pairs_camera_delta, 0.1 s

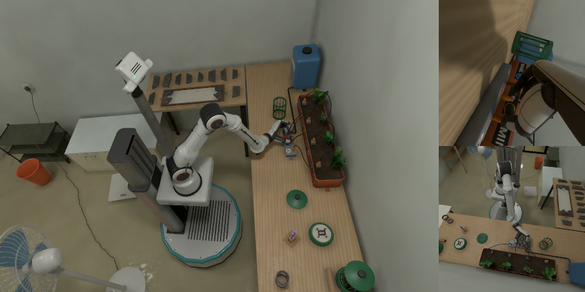R 455 -73 1624, 97 15 20, 1 -83 55, 12, tips 25 41 155, 25 89 156, 9 61 104, -14 57 94, -31 57 82. Base. Camera 1402, -14 -56 -81

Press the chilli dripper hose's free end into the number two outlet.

position x=-24 y=-5 z=-8 rotation rx=+0.0 ry=+0.1 rz=+0.1 grip=-2 thumb thumb_x=-1 thumb_y=+2 thumb_z=+0 index index_x=+0 index_y=+1 index_z=+0 middle middle_x=+0 middle_y=+1 middle_z=+2 ring ring_x=+0 ring_y=+0 ring_z=+0 little little_x=+0 little_y=+0 little_z=+1 | base forward=+0 left=+0 turn_left=+0.0
